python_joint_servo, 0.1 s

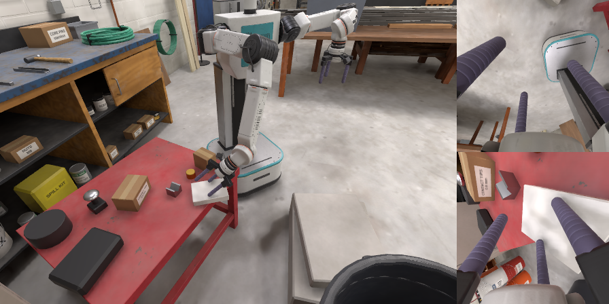R joints 98 -9 -22 88 -20 -42 6, 485 -487 59, -29 -66 -69, -65 67 -36, 86. L joints 147 82 39 141 64 108 -158, 378 302 356, 0 0 -100, 0 -100 0, 116. Torso joints 600. Camera 1198 -710 804, -72 35 -61, 46 89 -4
right.servo_j([1.704, -0.159, -0.379, 1.534, -0.347, -0.741, 0.101])
right.gripper.move(0.086)
left.servo_j([2.566, 1.432, 0.687, 2.466, 1.125, 1.878, -2.766])
left.gripper.move(0.116)
torso.move(0.600)

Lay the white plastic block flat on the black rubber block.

right.servo_j([1.709, -0.160, -0.326, 1.523, -0.242, -0.826, 0.163])
right.gripper.move(0.087)
left.servo_j([2.566, 1.429, 0.688, 2.464, 1.129, 1.877, -2.765])
